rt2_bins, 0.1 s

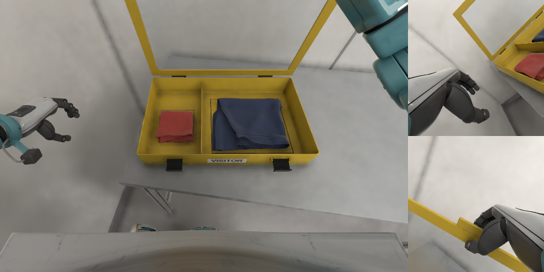R 693 -71 442, 40 34 -85, 91 0 42, 29, tips 15 25 124, 21 68 125, 4 69 126. L 402 359 203, 27 -2 -96, -96 7 -27, 50, tips 15 -14 124, 21 -79 125, 4 -79 126. Base. Head 0 58. Camera 119 0 602, 53 0 -85, 0 -100 0

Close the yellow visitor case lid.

0 128 128 128 128 128 128 180 128 128 128 128 128 128 128 128 128 128 128 128 128 128 128 123 128 128 128 128 128 128 128 128 128 127 128 128 128 128
